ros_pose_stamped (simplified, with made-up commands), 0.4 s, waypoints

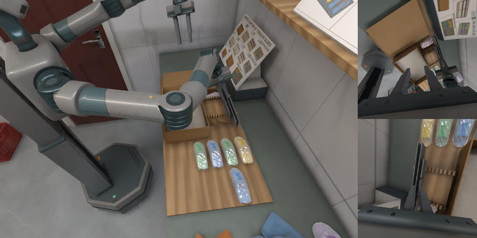R 733 -443 971, 32 -19 -93, -80 47 -37, 12. L 694 -164 1189, -14 -37 -92, 61 -77 21, 48. Base. Camera 169 -900 1631, 33 56 -76, 81 -58 -8
right_pose: {position: {x: 0.7326, y: -0.4427, z: 0.9706}, orientation: {x: -0.486, y: 0.853, z: -0.164, w: 0.094}}
right_gripper: {position: 0.0119}
left_pose: {position: {x: 0.6944, y: -0.1639, z: 1.1894}, orientation: {x: 0.931, y: 0.304, z: -0.127, w: 0.155}}
left_gripper: {position: 0.0479}
base: {forward: 0.0000, left: 0.0000, turn_left: 0.000}

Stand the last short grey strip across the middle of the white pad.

right_pose: {position: {x: 0.7313, y: -0.4409, z: 0.9469}, orientation: {x: -0.485, y: 0.853, z: -0.167, w: 0.096}}
base: {forward: 0.0001, left: 0.0001, turn_left: 0.000}
